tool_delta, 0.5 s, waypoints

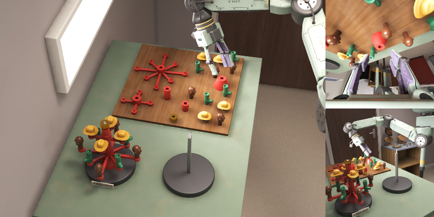R 183 1223 1415, 36 84 -41, 75 0 66, 55. Base. Camera 1320, -1 71 70, 100 2 0

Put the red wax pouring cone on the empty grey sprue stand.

R500502500509500514500 B500499500
